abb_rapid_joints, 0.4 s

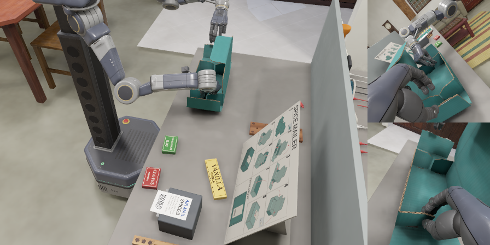R joints 25 44 -42 62 69 -91 -57, 501 -105 44, -25 10 -96, 25 97 3, 0, tips 15 43 123, 27 51 124, 10 58 126, -10 42 55, -21 41 48. L joints 52 54 -59 73 100 -92 -76, 485 196 145, 2 -31 -95, -2 95 -31, 28, tips 14 -26 124, 24 -69 126, 7 -68 125, -10 -40 66, -22 -40 58. Torso joints 587. Base. Camera 698 -1132 942, -19 67 -72, 97 26 -1
T_ROB_R: MoveAbsJ [25.2,43.7,-41.6,62.1,68.7,-90.7,-56.5], vmax, fine, tool0;
T_ROB_R: g_MoveTo 0.0;
T_ROB_R: Set_thumb [14.8,43.3,122.8];
T_ROB_R: Set_index [26.8,50.6,124.0];
T_ROB_R: Set_middle [10.4,57.5,126.2];
T_ROB_R: Set_ring [-9.6,42.0,54.8];
T_ROB_R: Set_little [-21.4,41.1,48.5];
T_ROB_L: MoveAbsJ [52.3,53.8,-58.9,73.4,99.9,-92.1,-75.8], vmax, fine, tool0;
T_ROB_L: g_MoveTo 28.1;
T_ROB_L: Set_thumb [14.5,-25.5,124.5];
T_ROB_L: Set_index [23.9,-68.8,125.6];
T_ROB_L: Set_middle [6.5,-68.4,125.3];
T_ROB_L: Set_ring [-10.2,-40.3,65.6];
T_ROB_L: Set_little [-21.9,-39.7,57.6];
Set_torso [587.3];
Set_base [0.0,0.0,0.0];

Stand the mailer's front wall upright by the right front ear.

T_ROB_R: MoveAbsJ [23.9,43.8,-41.9,56.6,68.9,-90.7,-58.2], vmax, fine, tool0;
T_ROB_R: Set_thumb [20.5,75.3,104.3];
T_ROB_R: Set_index [19.4,36.2,117.0];
T_ROB_R: Set_middle [4.4,38.8,114.7];
T_ROB_R: Set_ring [-9.9,41.7,56.2];
T_ROB_R: Set_little [-21.4,40.9,51.2];
T_ROB_L: MoveAbsJ [52.2,48.8,-53.7,55.1,108.0,-98.6,-93.7], vmax, fine, tool0;
T_ROB_L: g_MoveTo 27.9;
T_ROB_L: Set_thumb [14.3,-25.4,124.3];
T_ROB_L: Set_index [23.8,-68.8,125.2];
T_ROB_L: Set_middle [6.5,-68.8,125.2];
T_ROB_L: Set_ring [-10.4,-40.1,64.9];
T_ROB_L: Set_little [-21.4,-38.6,59.7];
Set_torso [585.6];
